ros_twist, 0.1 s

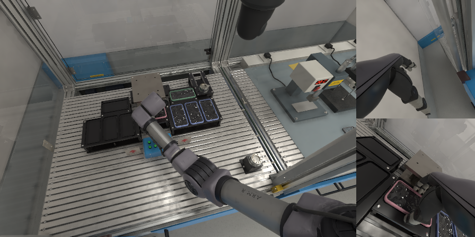R 696 -260 885, 0 0 -100, 91 -42 0, 69, tips 15 5 124, 24 89 125, 5 89 126, -14 88 122, -36 83 109. L 499 574 1250, 3 4 -100, -99 16 -3, 96, tips 15 12 123, 26 -105 124, 5 -106 125, -16 -106 122, -40 -102 103. Base. Camera 216 -45 1581, 44 -35 -83, -62 -78 0

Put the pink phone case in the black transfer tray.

right_twist: {linear: {x: 0.000, y: 0.000, z: 0.000}, angular: {x: 0.00, y: 0.00, z: 0.00}}
right_gripper: {position: 0.075}
right_thumb: {thumb_x: 0.000, thumb_y: 0.000, thumb_z: 0.000}
right_index: {index_x: 0.000, index_y: 0.000, index_z: 0.000}
right_middle: {middle_x: 0.000, middle_y: 0.000, middle_z: 0.000}
right_ring: {ring_x: 0.000, ring_y: 0.000, ring_z: 0.000}
right_little: {little_x: 0.000, little_y: 0.000, little_z: 0.000}
left_twist: {linear: {x: 0.000, y: 0.000, z: 0.000}, angular: {x: 0.00, y: 0.00, z: 0.00}}
left_gripper: {position: 0.096}
left_thumb: {thumb_x: 0.000, thumb_y: 0.000, thumb_z: 0.000}
left_index: {index_x: 0.000, index_y: 0.000, index_z: 0.000}
left_middle: {middle_x: 0.000, middle_y: 0.000, middle_z: 0.000}
left_ring: {ring_x: 0.000, ring_y: 0.000, ring_z: 0.000}
left_little: {little_x: 0.000, little_y: 0.000, little_z: 0.000}
cmd_vel: {linear: {x: 0.000, y: 0.000}, angular: {z: 0.00}}
